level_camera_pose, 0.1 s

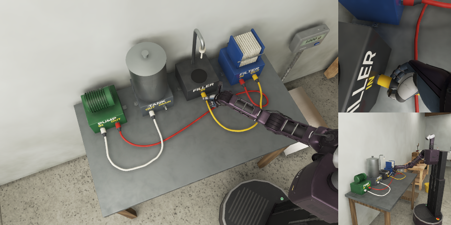R 163 1440 725, -81 52 29, 58 79 21, 22, tips 10 22 104, 20 59 105, 6 55 106, -8 36 47, -18 35 43. Base. Camera 1488, -3 91 41, 100 3 0
R541860431419552529558579521022t500500500i500500500m500500500r500500500l500500500 B500500500

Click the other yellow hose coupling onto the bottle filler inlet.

R541859431419551528557579521050t502487501i500514500m500516499r500498505l500499504
